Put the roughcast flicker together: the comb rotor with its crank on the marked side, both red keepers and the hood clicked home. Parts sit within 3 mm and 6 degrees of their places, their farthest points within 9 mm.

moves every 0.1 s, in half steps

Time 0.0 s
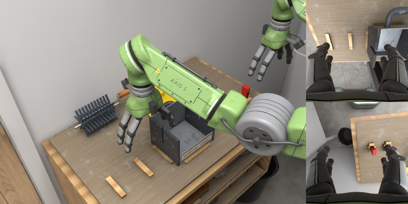C542 R596663475500600500420500440126t518426647i518574647m482574647r482426647e650616422 L493664406500600500580500559126t518574647i518426647m482426647r482574647e557616365

R501500499 L503498500
L503490500
L503476497
R504498499 L503468497
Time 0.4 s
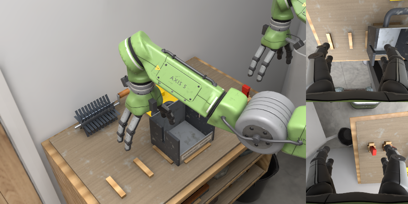C542 R595663475500600500420500440126t518426647i518574647m482574647r482426647e650616422 L493660406500600500580500559126t518574647i518426647m482426647r482574647e557615365

L501466499
L503474500
hold
hold
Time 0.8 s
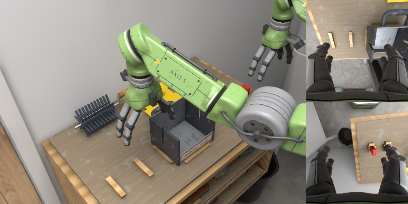C542 R596663475500600500420500440126t518426647i518574647m482574647r482426647e650616422 L493657406500600500580500559126t518574647i518426647m482426647r482574647e556612365

hold
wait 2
L504496499
hold
hold
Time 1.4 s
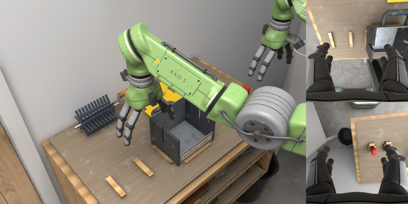C542 R596663475500600500420500440126t518426647i518574647m482574647r482426647e650616422 L494656406500600500580500559126t518574647i518426647m482426647r482574647e556612365

hold
B503503501
B512512505
B523523509
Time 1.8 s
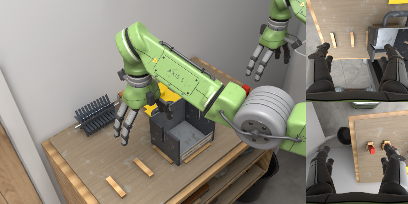C542 R592663475499600500420499440126t518426647i518574647m482574647r482426647e647616423 L490655405499600500580501560126t518574647i518426647m482426647r482574647e553612365

L490506498 B532532512
B537537514
B537538514
B532533512
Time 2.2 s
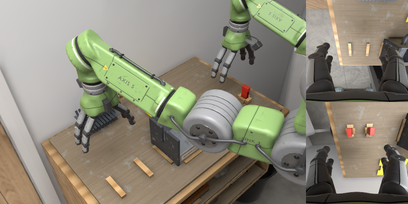C542 R561664476501600500423500436126t518426647i518574647m482574647r482426647e622616426 L463658402501600500577500563126t518574647i518426647m482426647r482574647e531612364

B524524509
B513513505
hold
hold
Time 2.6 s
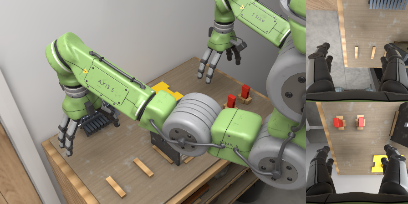C542 R554663476500600500424500436126t518426647i518574647m482574647r482426647e613616426 L457656400500600500577500564126t518574647i518426647m482426647r482574647e523612363

hold
hold
hold
hold
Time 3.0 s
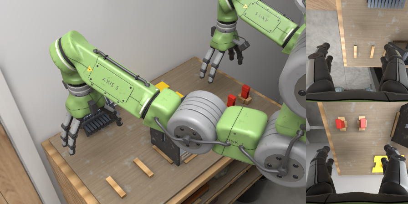C542 R555663476500600500424500435126t518426647i518574647m482574647r482426647e612616427 L457656401500600500577500564126t518574647i518426647m482426647r482574647e522612363

hold
hold
hold
hold
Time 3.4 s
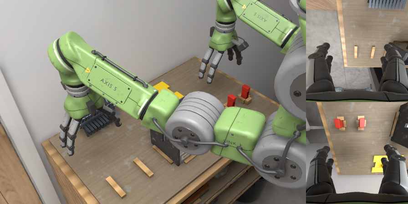C542 R555663476500600500424500435126t518426647i518574647m482574647r482426647e612616426 L457656400500600500577500564126t518574647i518426647m482426647r482574647e522612363

R513504476504500504500t500505500i500495500m500495500r500505500 L501502516500514500500t500494500i500506500m500506500r500494500
R524512450511500509500t500511500i500489500m500489500r500511500 L495506535501532501500t500489500i500511500m500511500r500489500
R537518426515500513500t500511500i500489500m500489500r500511500 L494508549501546501500t500489500i500512500m500512500r500488500
R545520411518500516500t500509499i500489499m500489499r500511499 L497506558503554503500t500491500i500511500m500511500r500489500
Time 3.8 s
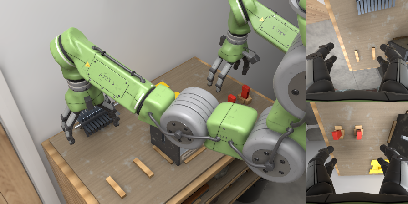C542 R560666464492599509424500436109t518437647i518562647m482562647r482438647e623622416 L456658409500600500591500542109t518563647i518438647m482438647r482562647e520613367

R549520404519500517500t500507500i500489500m500489500r500511500 L498506562503556503500t500493500i500511500m500511500r500489500
R549520406518500516500t500506500i500489500m500489500r500511500 L498506562501558504500t500495500i500511500m500511500r500489500
R542516425515500513500t500506500i500488500m500488500r500512500 L497508564503558506500t500495500i500511500m500511500r500489500
R530512447511500512500t500506500i500489500m500489500r500511500 L495510565503558506500t500494500i500511500m500511500r500489500
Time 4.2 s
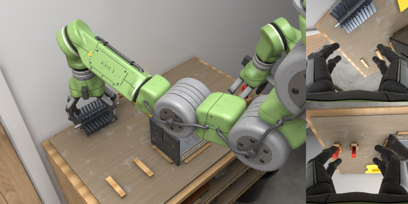C542 R569670446481596523423500436087t518446647i518549647m482549647r482451647e646629400 L455660423498600502600502499089t518555647i518451647m482451647r482549647e517612375

R515506472t500507500i500489500m500489500r500511500 L494510566501558504500t500492500i500504500m500504500r500496500
R504502490t500508500i500488500m500488500r500512500 L494508564501558504500t500491500i500504500m500504500r500496500
Rt500509500i500488500m500488500r500512500 L494508564501558504500t500491500i500503500m500503500
Rt500509500i500488500m500488500r500512500 L496510562501558504500t500492500i500519498m500519498r500481498
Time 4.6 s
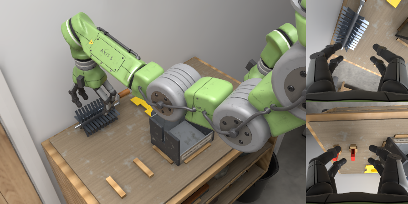C542 R570671444480595523423499436064t518455647i518535647m482535647r482465647e651629398 L453663437497600503590504456072t518544647i518457647m482457647r482544647e513609383

Rt500509500i500495500m500495500r500505500 L496510559503558506500t500502500i500501500m500501500r500498500
Rt500511500i500495500m500495500r500505500 L499512554503556506500t500500499r500502500
Rt500511500 L499518540501544504500
Rt500510498i500481495m500481495r500519495 L499522523500530503500t500498500
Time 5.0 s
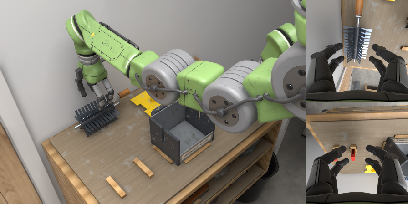C542 R570671444480595523423499436045t518468647i518529647m482529647r482471647e651629398 L452666448496600505568506427070t518543646i518458647m482457647r482542647e511605391

Rt500501500i500499500m500499500r500501500 L500516508501516501500i500499500m500499500
Rt500501500
L503498497501500501500
L503496497
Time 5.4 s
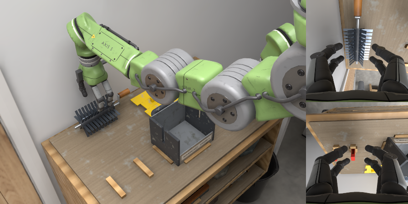C542 R570671444480595523423499436042t518470646i518528647m482528647r482472647e651629398 L452668449495600505564507423070t518543647i518457647m482457647r482543647e510605391

hold
hold
hold
L500498497
hold
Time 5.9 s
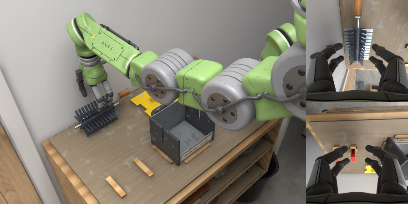C542 R570671444480595523423499436042t518471646i518528647m482528647r482472647e651629398 L452668449495600505564507424070t518543647i518457647m482457647r482543647e510605391

hold
hold
L500510497501500501500t500495500i500505500m500505500r500495500
L499522496501500504500
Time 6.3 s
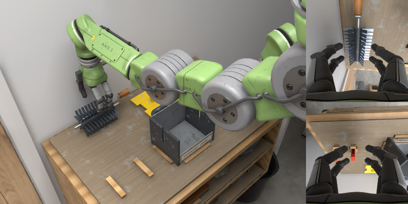C542 R570671444480595523423499436042t518471646i518528647m482528647r482472647e651629398 L452670448495600506564508424066t518541647i518459647m482459647r482541647e510605391

L499532496t500495500r500495500
L501534499t500495500i500505500m500505500r500495500
L501534499t500495500i500505500m500505500r500495500
L501532499t500495500i500505500m500505500r500495500
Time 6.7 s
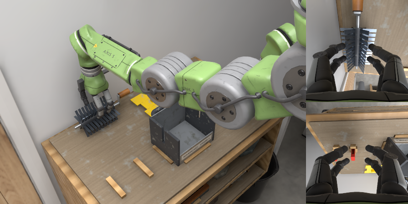C542 R570671444480595523423499436042t518471646i518528647m482528647r482472647e651629398 L451677448494600506564508424054t518534647i518465647m482465647r482535647e510607391

L503526497t500495500i500505500m500505500r500495500
L503520497t500495500i500505500m500505500r500495500
L503514497t500494500i500506500m500506500r500495500
L503510500t500494500i500506500m500506500r500495500
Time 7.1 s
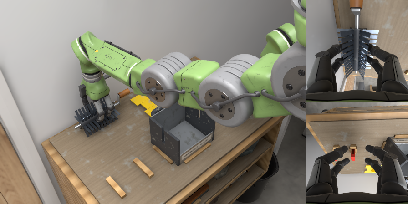C542 R570671444480595523423499436042t518471646i518528647m482528647r482472647e651629398 L451682448493600506564509424042t518528647i518471647m482470647r482529647e510607391

Lt500494500i500506500m500506500r500495500
L503502497t500494500i500506500m500506500r500495500
Lt500494500i500506500m500506500r500495500
Lt500495500i500506500m500506500r500495500
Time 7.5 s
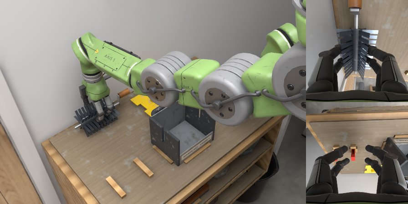C542 R570671444480595523423499436042t518471646i518528647m482528647r482472647e651629398 L451682448494600506564508424028t518521647i518478647m482477647r482524647e510607392

Lt500495500i500506500m500506500r500495500
Lt500495500i500506500m500506500r500495500
Lt500495500i500506500m500503500r500495500
Lt500495500i500500499m500500499r500495500
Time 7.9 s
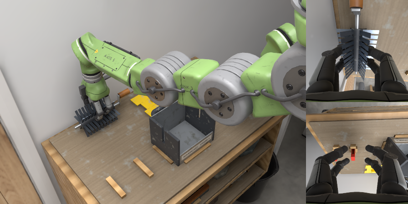C542 R570671444480595523423499436042t518471646i518528647m482528647r482472647e651629398 L451682448494600506564509424018t518516647i518482648m482481647r482518647e510607392

Lt500498500r500495500
Lt500501500r500495500
Lt500501500r500495500
Lr500495500
R501498504 L501498499t500490496i500515495m500515495r500486494
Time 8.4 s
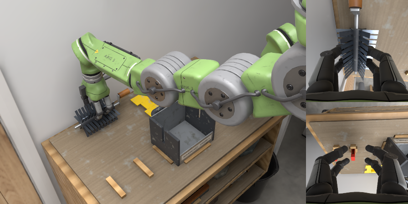C542 R570671444480595523423499436042t518471646i518528647m482528647r482472647e651629398 L451682448494600506564508424019t518515646i518480647m482480647r482514647e510607392

R505498523499500499500 L501492499t500480491i500529487m500529487r500472485
R509496547496500496500 L504480499t500473485i500539478m500539478r500463475
R512492571494500494500 L523452495t500475486e522534485
R513492587493500493500 L546424487501500501500
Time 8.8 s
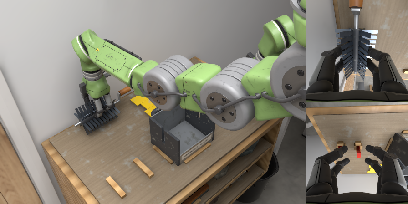C542 R571670454482596520424500435042t518471646i518529647m482529647r482472647e645629399 L453678448494600506564509424012t518511645i518483646m482483646r482511646e512610390

R516494592492500491500 L564414478503500503500t500477487
R518496588493498493500 L577420474r500465477
R514506567494498494500 L581428472
R509516541497500494500 L580430474500500500500
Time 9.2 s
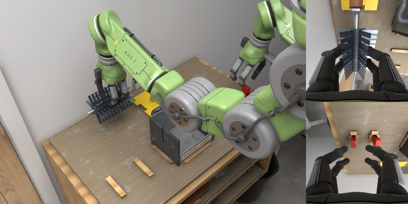C542 R574670472487598514424499435042t518471646i518529647m482529647r482471647e634627409 L468661443492599508564511424012t518511645i518483646m482483646r482511646e524619383

R505514517 L583434474503500500500
L588442471
L594458468500500500500
L598474467500500500500
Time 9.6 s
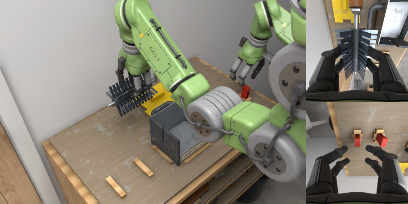C542 R575672474489598514424501435042t518471646i518529647m482529647r482471647e633627410 L487650437490599509564514424012t518511645i518483646m482483646r482511646e536620375

L601488467500500500500
L603498469
L604504467501500499500
L598508467503498500500
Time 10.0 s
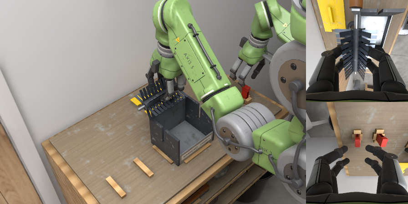C542 R575672474489598514424501435042t518471646i518529647m482529647r482471647e633628410 L509649430489599511564515424012t518511645i518483646m482483646r482511646e550622363

L579512472
L557514482
L530508491
R500500500 Le509468480
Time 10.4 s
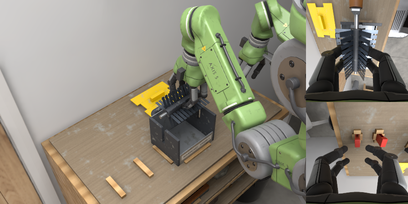C542 R575672474489598514424501435042t518471646i518529647m482529647r482471647e633628410 L522652426489599511564516425012t518511645i518483646m482483646r482511646e556624356

hold
hold
hold
hold
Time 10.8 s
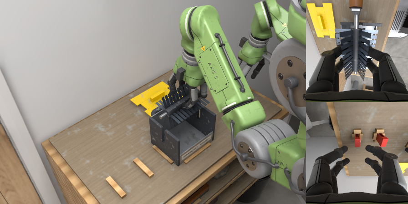C542 R575672475489598514424501435042t518471646i518529647m482529647r482471647e633628410 L521652426489599511564515425012t518511645i518483646m482483646r482511646e556624356

R502496496
R502496496
hold
hold
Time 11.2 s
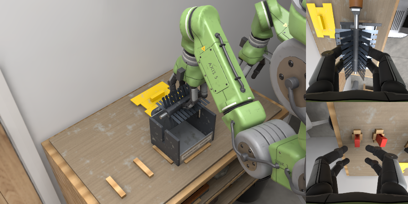C542 R575672474489598514424501435042t518471646i518529647m482529647r482471647e633627410 L522652426489599511564515425012t518511645i518483646m482483646r482511646e556624356

R501512499499498501500t500502500i500497500m500497500r500503500 L502506496499502501500
R499526499t500504500i500495500m500495500r500505500 L502516493497502500500
R499532499t500504500i500495500m500495500r500505500 L502526496496500498500e502502496
R501528499t500504500i500495500m500495500r500505500 L500532497496500498500
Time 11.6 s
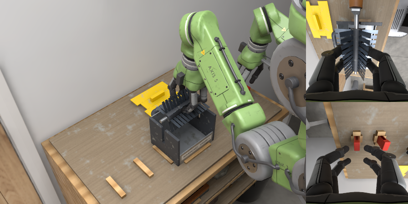C542 R575677474489598513425500434034t518475646i518524647m482524647r482476647e633629410 L522657425490599508564513424012t518511645i518483646m482483646r482511646e556625355

R501522499t500504500i500495500m500495500r500505500 L501534499497500497500
R501516499t500504500i500495500m500495500r500505500 L501534499497500497500
R500508497t500504500i500495500m500495500r500505500 L501536499
Rt500504500i500495500m500495500r500505500 L500536497
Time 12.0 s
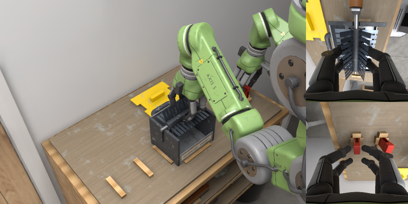C542 R575681474488598513425500434023t518480646i518518647m482518647r482482647e633630409 L522666426492599506564510424012t518511645i518483646m482483646r482511646e556628355

Rt500504500i500495500m500495500r500505500 L500538497
Rt500504501i500494500m500494500r500506500 L501540499
Rt500504501i500494500m500494500r500506500 L503538497
Rt500505500i500494500m500494500r500506500 L503532497
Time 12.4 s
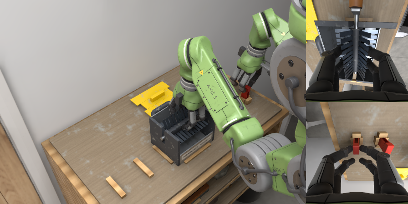C542 R575680474488598513425500434013t518484647i518513647m482512647r482488647e633630409 L522675425492599506564510424012t518511645i518483646m482483646r482511646e557632353

Rt500501500i500499500m500494500r500506500 L503524497
Rt500501499m500494500r500506500 L503516497
Rt500502499i500497498m500497499r500503499 L503510497
Rt500513495i500482492m500486493r500514493
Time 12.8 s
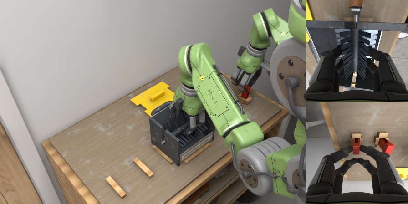C542 R575681474488598513425500434012t518485647i518513647m482507647r482493647e633630409 L522679425491599507564511424012t518511645i518483646m482483646r482511646e557634352

Rt500523490i500468483m500473483r500527483 L501500499
Rt500529484i500460474m500465474r500535474
Rm500466476r500534476
hold
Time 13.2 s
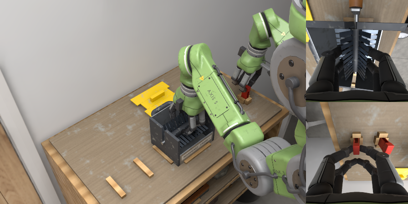C542 R575680474488598513425500434008t518487646i518511646m482505645r482495645e633630409 L522679425492599507564511424012t518511645i518483646m482483646r482511646e557634352

hold
hold
R500500500
hold
Li500537478m500537478r500465479
R501498499
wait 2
L502500496t500488494i500521491m500521491r500481491
Lt500499500i500501500m500501500r500499500
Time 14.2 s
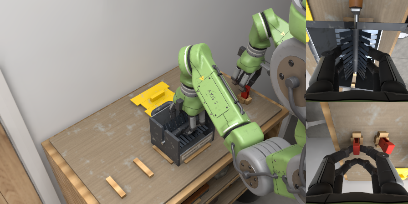C542 R574681474488598513425500434008t518487646i518511646m482505645r482495645e633630410 L522679425492599507564511424013t518511645i518483646m482483646r482511646e557634352

Lt500501500i500499500m500499500r500501500
Lt500501500i500499500m500499500r500502500
L501500499t500502500i500499500m500499500r500502500
Lr500502500
hold
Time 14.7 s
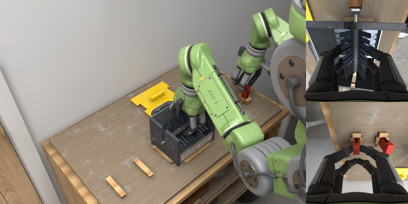C542 R574681474488598513425500434008t518487646i518511646m482505645r482495645e633630410 L522679425491599507564511424019t518514646i518480646m482480647r482514646e557634352

Lm500500499
Li500500499
hold
hold
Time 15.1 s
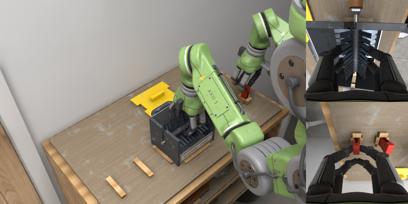C542 R574681474488598513425500434008t518487646i518511646m482505645r482495645e633630410 L522679425491599507564511424019t518514646i518479646m482480646r482515646e557634352

R501492499t500532480i500456468m500462470r500538470 L500494497503500503500t500502500i500498500m500498500r500502500
R501484499t500539473i500449456m500455458r500545458 L502488496506500506500t500510500i500492500m500492500r500511500
R501472499t500539471i500448453m500454455r500546455 L503484497508500506500t500516501i500486501m500486501r500517500
R497460494t500539471 L503478497507500504500t500519501i500483501m500484501r500519501
